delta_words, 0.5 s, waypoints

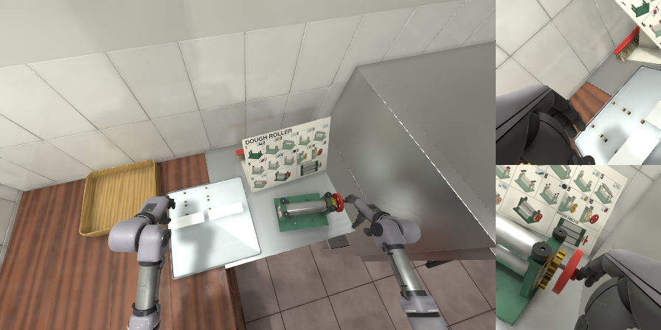R 439 832 192, -12 99 -1, -12 0 99, 94, tips 15 -8 124, 26 101 125, 5 101 125, -11 40 66, -27 38 59. L -290 722 167, 0 100 0, 0 0 -100, 33, tips 15 -23 124, 23 -71 126, 5 -71 126, -11 -40 66, -27 -37 59. Base. Head 0 63. Camera 939, 0 89 45, 100 0 0

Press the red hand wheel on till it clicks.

R left 19 down 4 near 2 tipleft 1 open 1t500500500i500500500m500500500r500500500l500500499 L right 2 down 1 tipaway 0 open 1t500500500i500499500m500500499r500499499l500500500 B500500500
